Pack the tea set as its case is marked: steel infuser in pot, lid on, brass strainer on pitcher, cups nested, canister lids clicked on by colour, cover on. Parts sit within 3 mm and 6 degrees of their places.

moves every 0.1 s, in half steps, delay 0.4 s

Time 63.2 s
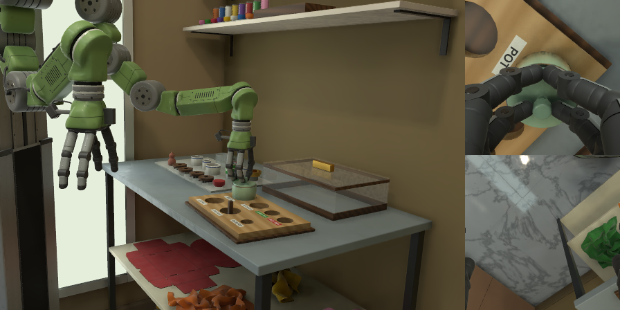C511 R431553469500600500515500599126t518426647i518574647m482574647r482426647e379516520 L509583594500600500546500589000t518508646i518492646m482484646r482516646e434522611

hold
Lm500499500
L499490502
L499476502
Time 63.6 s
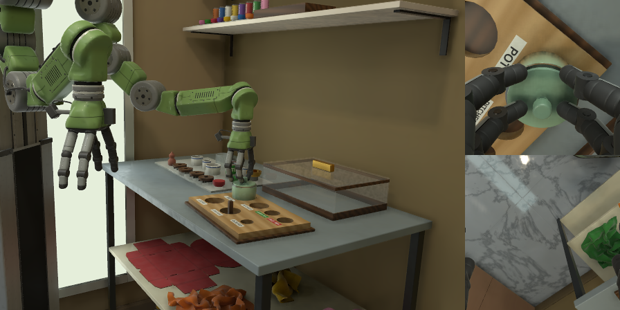C511 R431553469500600500515500599126t518426647i518574647m482574647r482426647e379516520 L509583594500600500546500589029t518523647i518477647m482478647r482523647e434522611

L496464518
L491456549
L489460575t500505500i500495500m500495500r500505500
L486474595t500511500i500490500m500490500r500511500
L486488604t500513500i500487500m500487500r500513500
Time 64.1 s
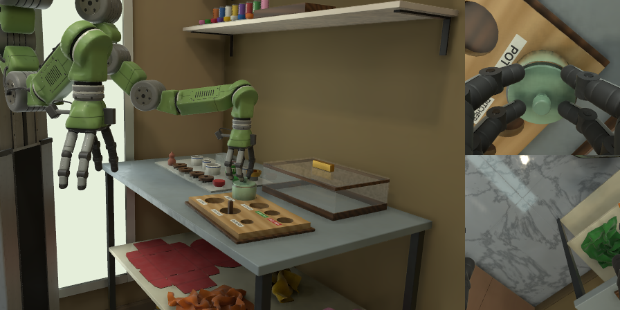C511 R431553469500600500515500599126t518426647i518574647m482574647r482426647e379516520 L509581595500600500546500589030t518523647i518477647m482477647r482523647e434521611

L485496605
L486498604
L486498604
L486498604
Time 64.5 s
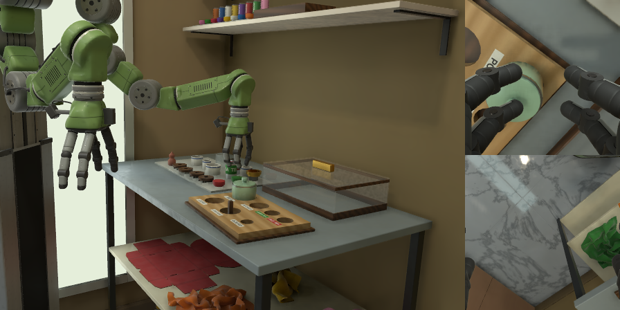C511 R431553469500600500515500599126t518426647i518574647m482574647r482426647e379516520 L506573612500600499546500589044t518530647i518471647m482470647r482530647e430522618

L486498604
L486496604
L484498603
L486498604
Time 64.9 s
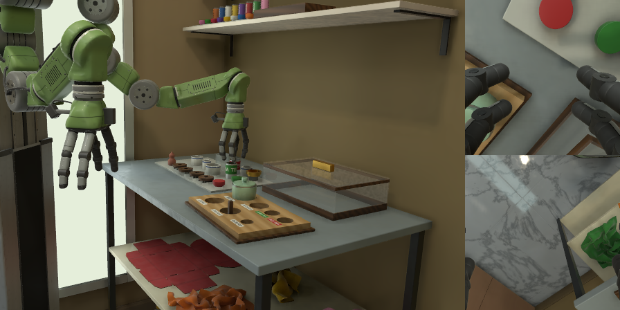C511 R431553469500600500515500599126t518426647i518574647m482574647r482426647e379516520 L504572631500600499546501589057t518537647i518464647m482463647r482536647e428522624

L485498601
L485496601
L485498601
L486498604
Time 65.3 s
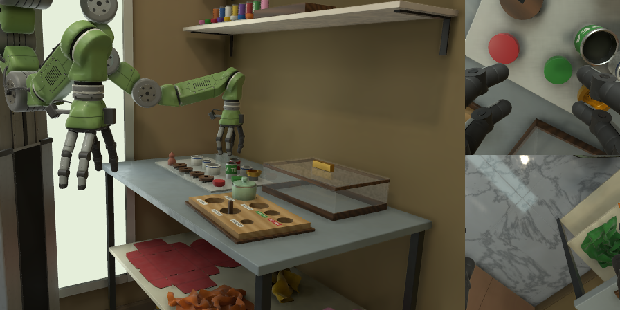C511 R431553469500600500515500599126t518426647i518574647m482574647r482426647e379516520 L500572657500600499546501589058t518537647i518463647m482463647r482536647e428520633

L486500604
L486504599
L486510595
L487514574
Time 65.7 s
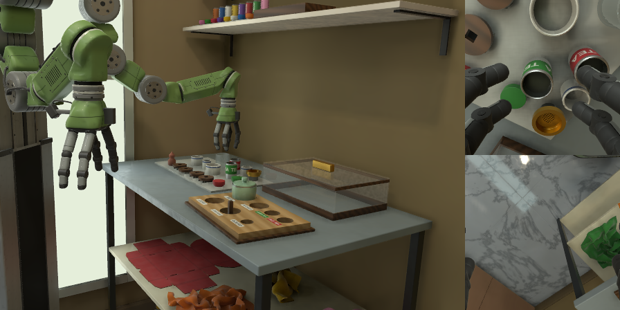C511 R431553469500600500515500599126t518426647i518574647m482574647r482426647e379516520 L497572676500600499546501589058t518537647i518463647m482463647r482536647e430518640

L491516546
L496514521
L499506506
hold
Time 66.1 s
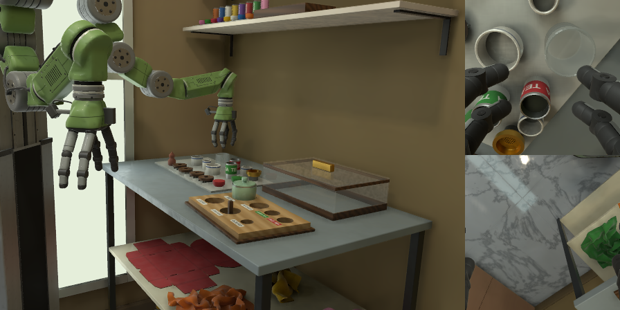C511 R431552470500600500515500599126t518426647i518574647m482574647r482426647e379516520 L494574700500600499546501589058t518537647i518463647m482463647r482536647e434513653

hold
hold
hold
hold
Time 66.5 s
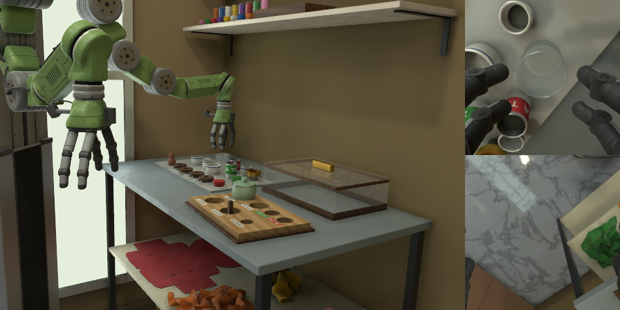C511 R431552470500600500515500599126t518426647i518574647m482574647r482426647e379516520 L493577705500600499546501589058t518537647i518463647m482463647r482536647e434512655

L498496496
hold
hold
hold
L497512498
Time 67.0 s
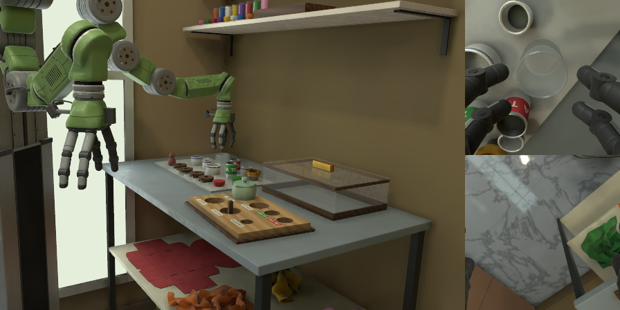C511 R431552470500600500515500599126t518426647i518574647m482574647r482426647e379516520 L493577705500600500546500589058t518537647i518463647m482463647r482536647e434512655

L497524498
L498534499
L498540499
L498534499
L498522499
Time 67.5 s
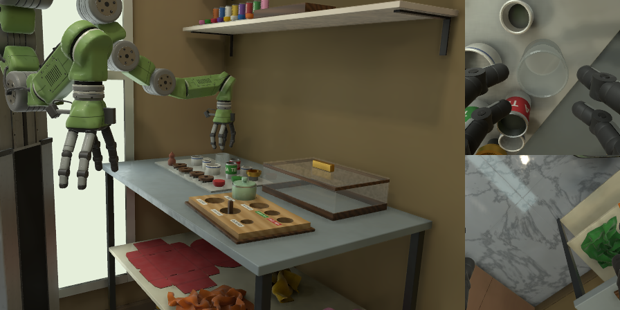C511 R431553470500600500515500599126t518426647i518574647m482574647r482426647e379516520 L493579704500600500546501589058t518537647i518463647m482463647r482536647e434513655

L498510499
hold
hold
Lt500497500i500503500m500503500r500497500
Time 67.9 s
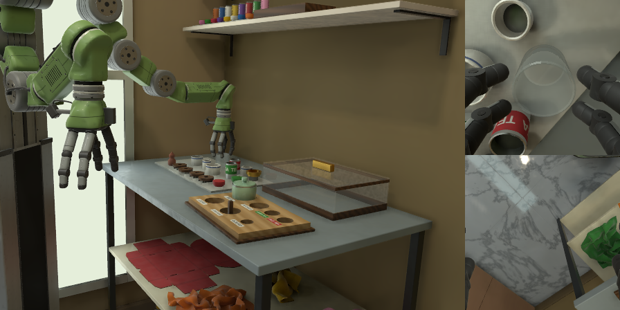C511 R431553470500600500515500599126t518426647i518574647m482574647r482426647e379516520 L493586705499600499546501589058t518537647i518463647m482463647r482536647e435513655

Lt500495500i500505500m500505500r500495500
Lt500495500i500505500m500505500r500495500
Lt500494500i500505500m500505500r500494500
Lt500494500i500505500m500505500r500494500
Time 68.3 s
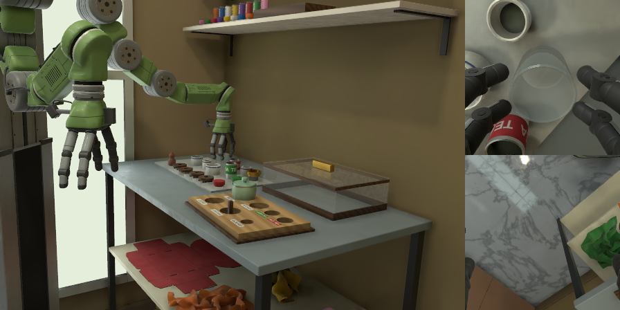C511 R431552470500600500515500599126t518426647i518574647m482574647r482426647e379516520 L493587705500600500546500589058t518537647i518463647m482463647r482536647e435514655

Lt500499500i500501500m500506500r500494500
Lt500497499i500504499m500504499r500496499
Lt500493498i500511497m500510497r500490497
Lt500488496i500517495m500516495r500484495
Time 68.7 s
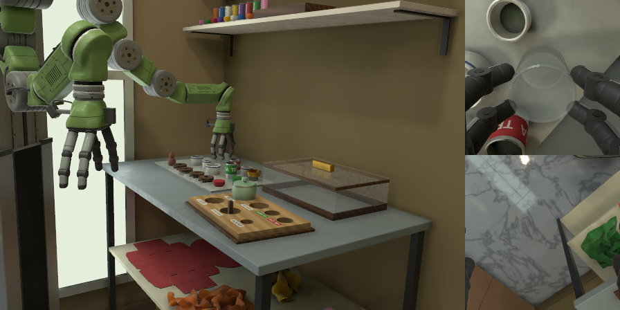C511 R431553470500600500515500599126t518426647i518574647m482574647r482426647e379516520 L493587705500600500546500589046t518530647i518468647m482469647r482531647e435514655

Lt500487496i500518495m500517495r500483495
hold
Lt500488497i500517496
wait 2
L497480498
L498458496
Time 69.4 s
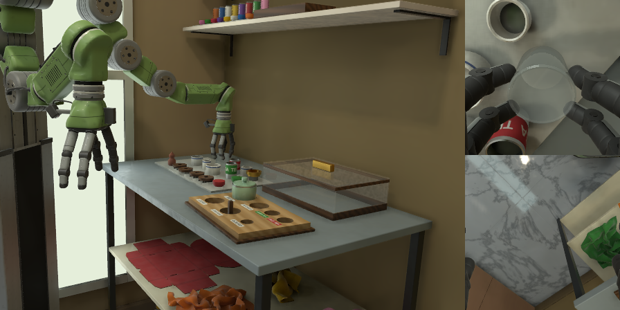C511 R431552470500600500515500599126t518426647i518574647m482574647r482426647e379516520 L493587705500600500546500589043t519528646i518470646m482471646r482528646e435514655

L500432488
L503414476
L509418447
L516438416
L521462398
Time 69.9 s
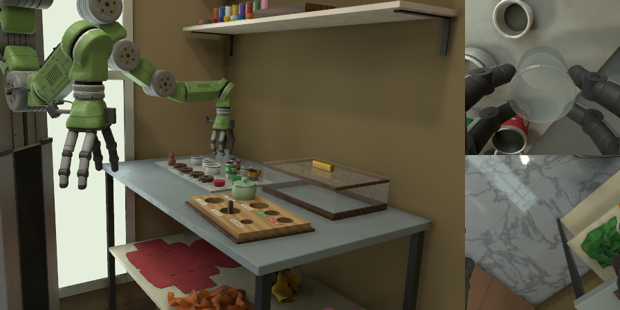C511 R431552470500600500515500599126t518426647i518574647m482574647r482426647e379516520 L493582704500600500546500589043t519528646i518470646m482471646r482528646e434514655

L523478390
L522488387
L521492389
L520494388
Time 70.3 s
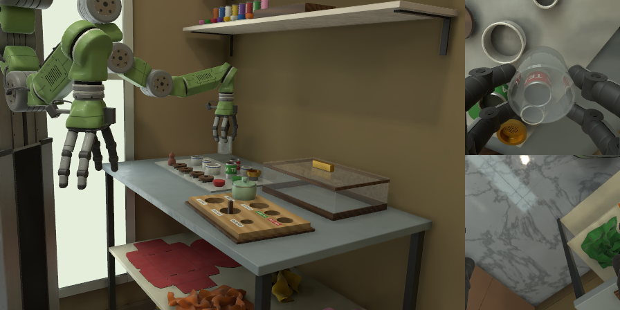C511 R431552470500600500515500599126t518426647i518574647m482574647r482426647e379516520 L496567691500600500546500589043t519528646i518470646m482471646r482528646e433513649

L520492388
L520492390
L522492391
L522492391
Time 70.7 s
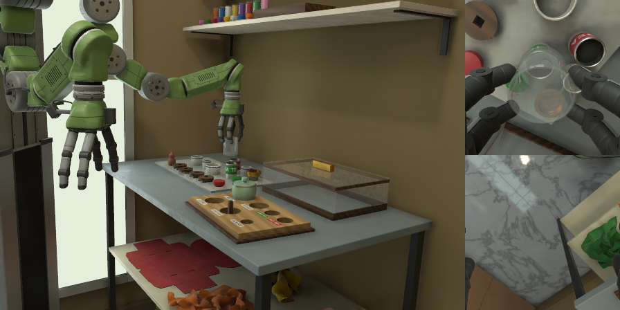C511 R431553469500600500515500599126t518426647i518574647m482574647r482426647e379516520 L502564667500600500546500589043t519528646i518470646m482471646r482528646e432516638

L520492390
L520494390
L520492390
L522492391
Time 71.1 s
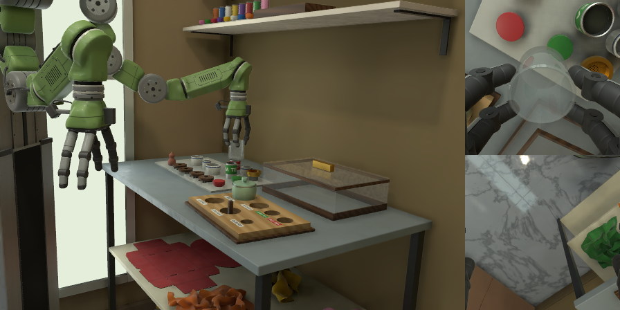C511 R431553469500600500515500599126t518426647i518574647m482574647r482426647e379516520 L507563644500600500546500589043t519528646i518470646m482471646r482528646e433517629

L520492390
L520492390
L521492393
L521498393
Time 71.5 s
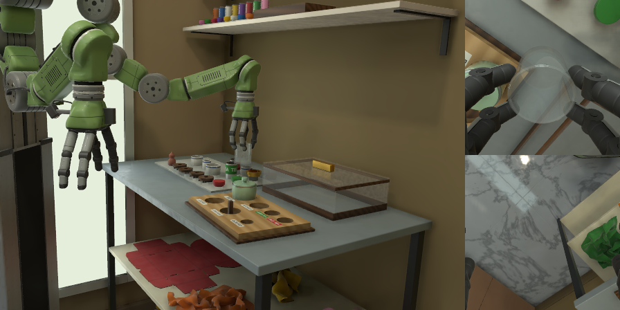C511 R431553469500600500515500599126t518426647i518574647m482574647r482426647e379516520 L513562620500600500546500589043t519528646i518470646m482471646r482528646e437516621

L521504393
L520518395
L519536404
L512562430
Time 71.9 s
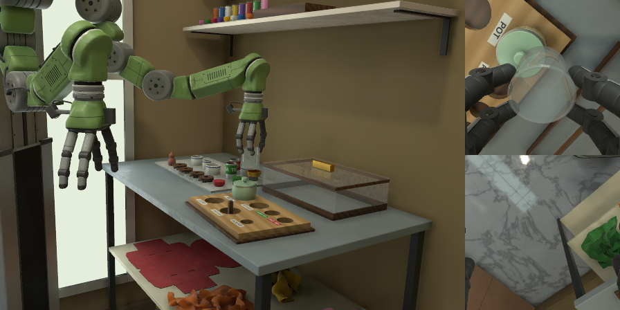C511 R431553469500600500515500599126t518426647i518574647m482574647r482426647e379516520 L518561596499600500546500589043t519528646i518470646m482471646r482528646e443513611

L508578460
L502570485
L500548500
L497524505
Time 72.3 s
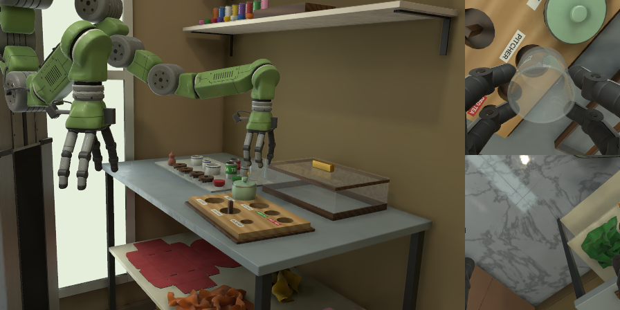C511 R431553469500600500515500599126t518426647i518574647m482574647r482426647e379516520 L523567574499600501546500589043t519528646i518470646m482471646r482528646e450508600

hold
hold
hold
hold
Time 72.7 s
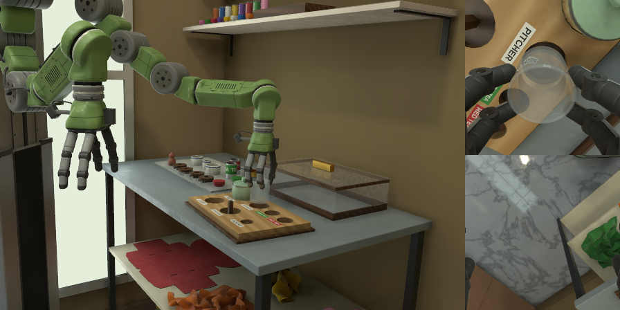C511 R431553469500600500515500599126t518426647i518574647m482574647r482426647e379516520 L524581570499600500546500589043t519528646i518470646m482471646r482528646e452507597

hold
L500498504
L499498506
hold
hold
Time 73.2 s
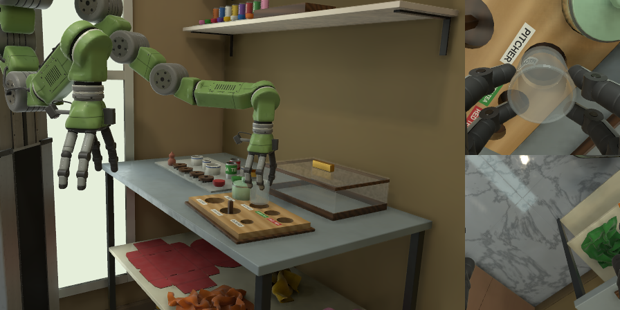C511 R431553469500600500515500599126t518426647i518574647m482574647r482426647e379516520 L524581571500600500546500589043t519528646i518470646m482471646r482528646e452508597

hold
L499500502
L499504502i501517496m501516496r501484495
L497508501i501517496m501516496r501484495
L497508501i501517496m501516496r501484495
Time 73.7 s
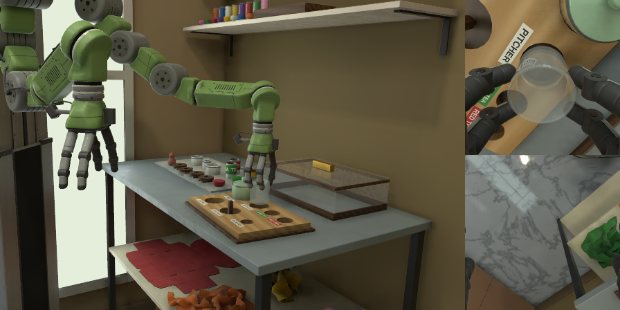C511 R431553469500600500515500599126t518426647i518574647m482574647r482426647e379516520 L524581571500600500546500589043t519528646i518470646m482471646r482528646e452508598

L497506501i501517496m501517496r501484496
L498506503i501517496m501517496r501484496
L498508503i501518496m501517496r501484496
L499508502i501517496m501517496r501484496
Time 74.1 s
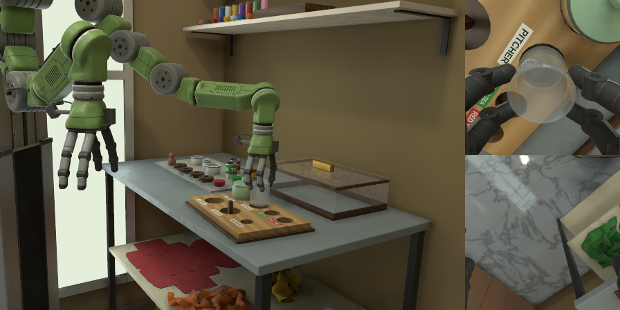C511 R431553469500600500515500599126t518426647i518574647m482574647r482426647e379516520 L524582571500600500546500589043t519528646i518470646m482471646r482528646e452508598

L497508501i501517496m501516496r501484496
L496508502i501517495m501516495r501484495
L497508501i501517495m501516495r501484495
L497508501i501517495m501516495r501484495
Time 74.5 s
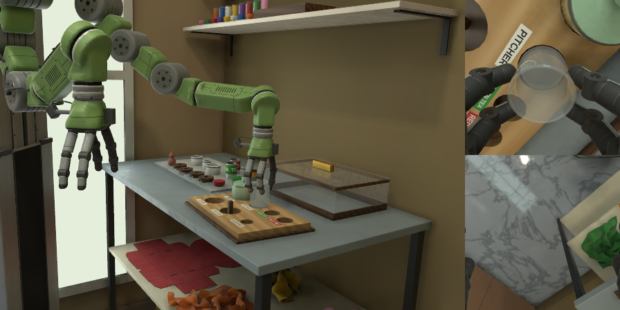C511 R431553469500600500515500599126t518426647i518574647m482574647r482426647e379516520 L524584571500600500546500589043t519528646i518470646m482471646r482528646e453507598

L499504502i502517496m502516496r502484496
L498502503i502517496m502516496r502484496
Li502517496m502516496r502484496
L496498502i502517496m502516496r502484495
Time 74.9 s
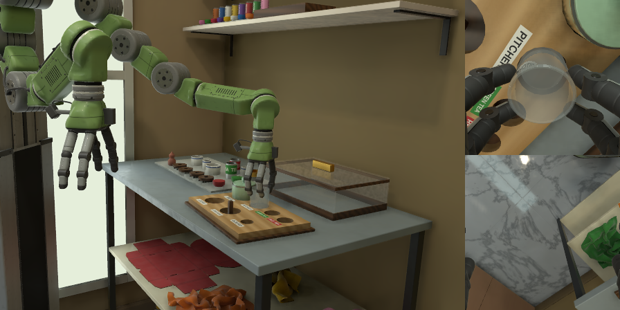C511 R431553469500600500515500599126t518426647i518574647m482574647r482426647e379516520 L524587571500600500546500589043t519528646i518470646m482471646r482528646e453507597

Li502517496m502516496r502484495
Lt500494499i501509498m501508498r501492498
Lt500501500i500501500m500501500r500500501
Li500499500m500499500r500501500
Lt500501500i500499500m500499500r500501500
Lt500501500i500498500m500498500r500501500
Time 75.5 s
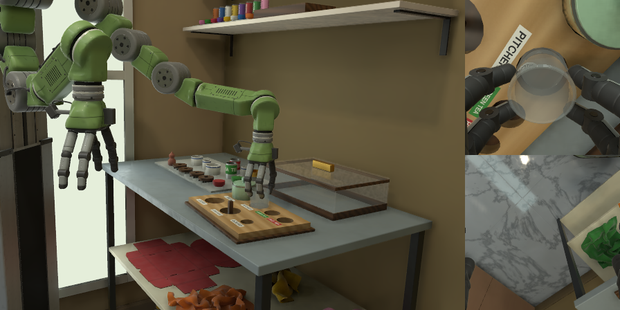C511 R431553469500600500515500599126t518426647i518574647m482574647r482426647e379516520 L524587571500600500546500589044t519529646i518470646m482471646r482529646e453507597

Lt500502500i500498500m500497500r500502500
Lt500506500i500494500m500494500r500507500
hold
Li500497500
hold
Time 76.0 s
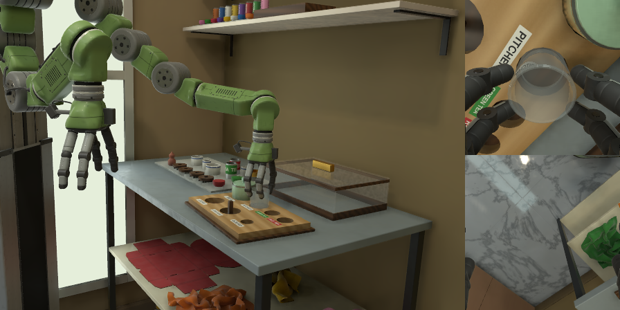C511 R431553469500600500515500599126t518426647i518574647m482574647r482426647e379516520 L524587571500600500546500589048t519531646i518467646m482469646r482531647e453507597

L497490501
L497474501
L499452509
L499428521500502500500
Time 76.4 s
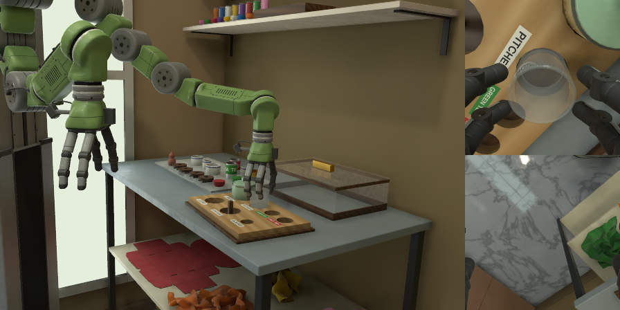C511 R431553469500600500515500599126t518426647i518574647m482574647r482426647e379516520 L524587571500600500546500589058t519536646i518463646m482464646r482537647e453507597

L498426546500504500500t500501500
L498442576500504500500
L499466600502506501500
L501484609502506501500
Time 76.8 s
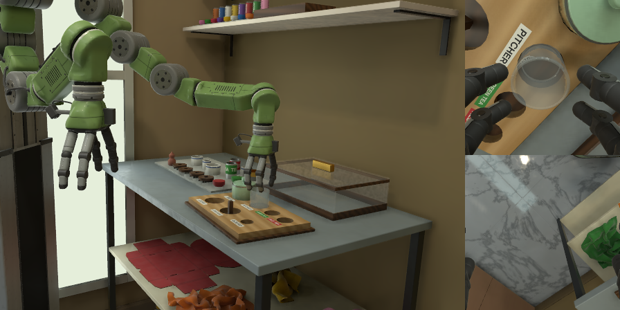C511 R431553469500600500515500599126t518426647i518574647m482574647r482426647e379516520 L524578573500600500546500589058t519537646i518463646m482463646r482537647e451509599

L500494610500506500500
L500498610500506500500
L500500608502504501500
L500500608502504501500
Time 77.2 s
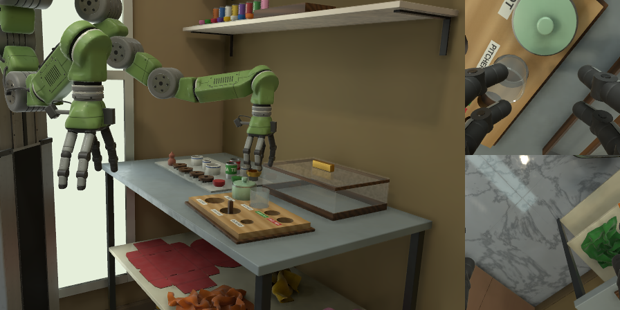C511 R431553469500600500515500599126t518426647i518574647m482574647r482426647e379516520 L524570589501600500549500587059t519537646i518463646m482463646r482537647e449511605

L500500608502506501500
L500500608500506500500
L500502608500504500500
L500502608503504499500
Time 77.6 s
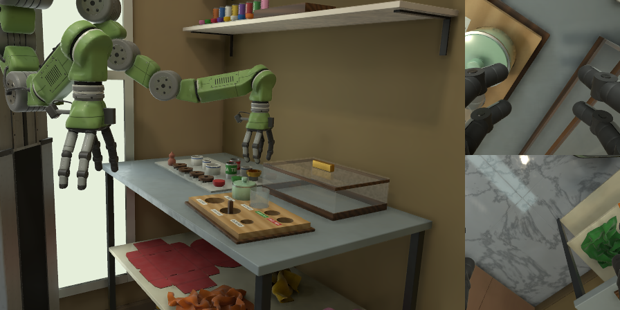C511 R431553469500600500515500599126t518426647i518574647m482574647r482426647e379516520 L524570612500600500552500585059t519537646i518463646m482463646r482537647e447513616

L500508608503506499500
L499516605500506500500
L500528596500504500500
L500544584503504499500
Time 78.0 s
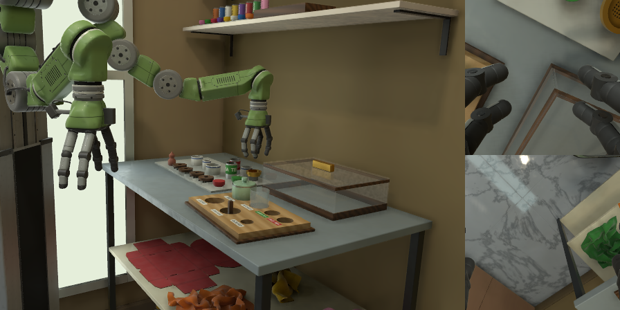C511 R431553469500600500515500599126t518426647i518574647m482574647r482426647e379516520 L524570639500600500556500583059t519537646i518463646m482463646r482537647e447512628

L498550560503504499500
L498544529501502498500
L499528509
L498512499
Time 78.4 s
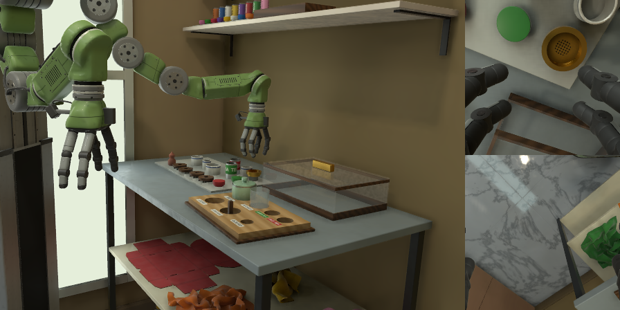C511 R431553470500600500515500599126t518426647i518574647m482574647r482426647e379516520 L524575658499600499559501581059t519537646i518463646m482463646r482537647e449510635

hold
hold
hold
hold
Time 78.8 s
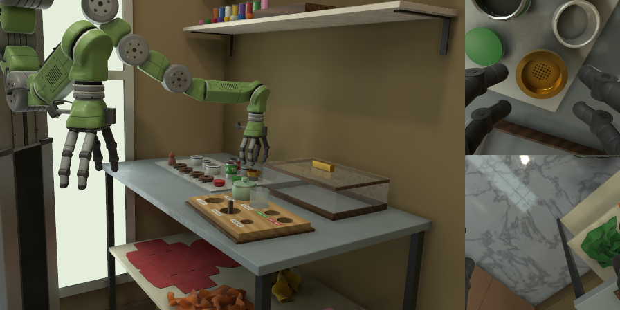C511 R431553470500600500515500599126t518426647i518574647m482574647r482426647e379516520 L524584664500600500560500580059t519537646i518463646m482463646r482537647e452509640

hold
L498498496
hold
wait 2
L497508501
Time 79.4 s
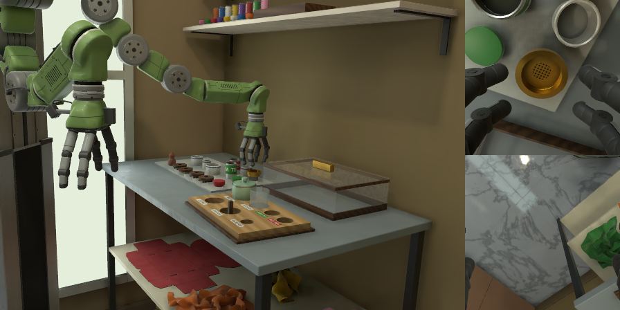C511 R431553470500600500515500599126t518426647i518574647m482574647r482426647e379516520 L524584664500600500560500580059t519537646i518463646m482463646r482537647e451509639

L497520501
L498532499
L498536499500502500500
L498530499
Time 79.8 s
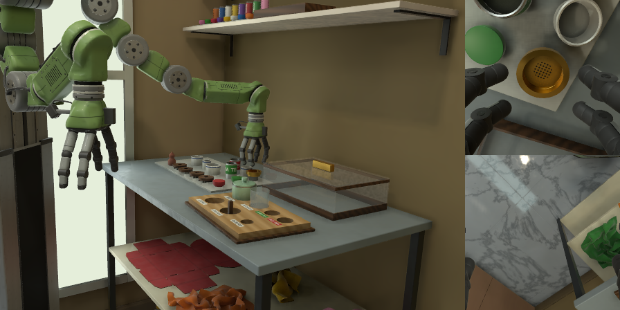C511 R431553469500600500515500599126t518426647i518574647m482574647r482426647e379516520 L524584663500600500560500580059t519537646i518463646m482463646r482537647e451509639

L497522498
L496510500
hold
hold
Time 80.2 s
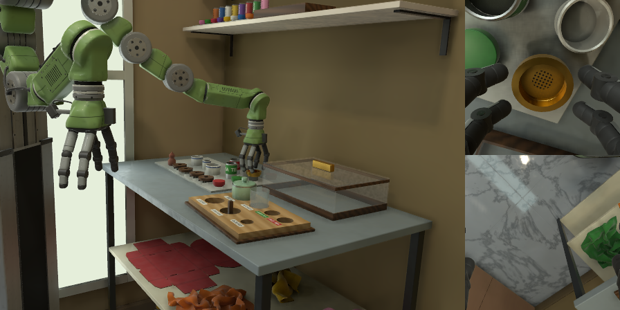C511 R431553470500600500515500599126t518426647i518574647m482574647r482426647e379516520 L524592664500600500561500579059t519537646i518463646m482463646r482537647e454507640

Lt500497500i500503500m500503500r500497500
Lt500495500i500505500m500505500r500495500
Lr500495500
Lt500495500i500505500m500505500r500495500
Lt500495500i500505500m500505500r500495500
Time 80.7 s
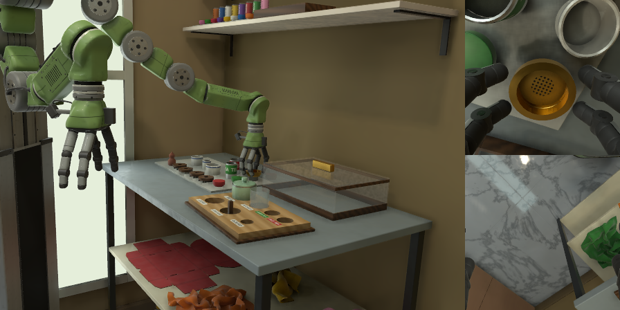C511 R431553470500600500515500599126t518426647i518574647m482574647r482426647e379516520 L524593664500600500561500579059t519537646i518463646m482463646r482537647e454507640

Lt500495500i500505500m500505500r500495500
Lt499500500i500500501m500501500r500499500
Lt500496499i500506499m500507499r500493499
Lt500491498i500513497m500513497r500487497
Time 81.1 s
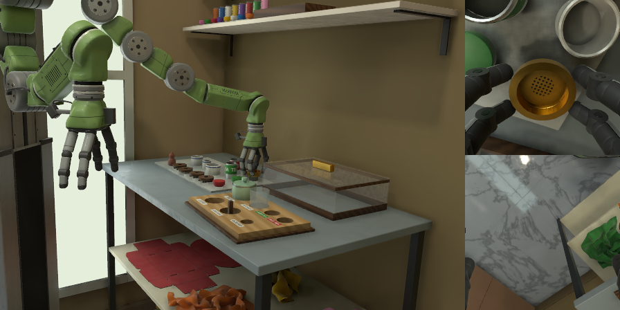C511 R431553470500600500515500599126t518426647i518574647m482574647r482426647e379516520 L524593664500600500561500579049t519532647i518468646m482468646r482532647e454507640

Lt500487497i500518495m500518495r500482495
L498498499t500488497
Li500516496
hold
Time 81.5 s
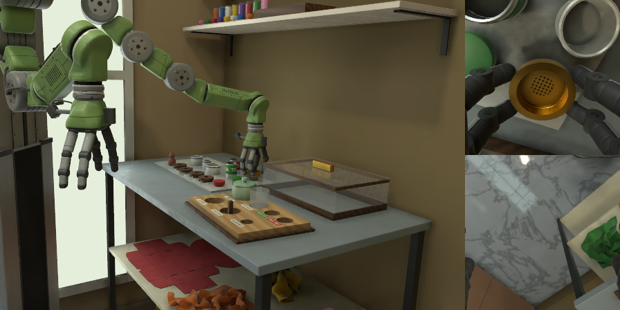C511 R431553470500600500515500599126t518426647i518574647m482574647r482426647e379516520 L524593664500600500561500579044t519530647i518470647m482470647r482530647e454507640

hold
L497482498
L496464495
L488444478
L477434453
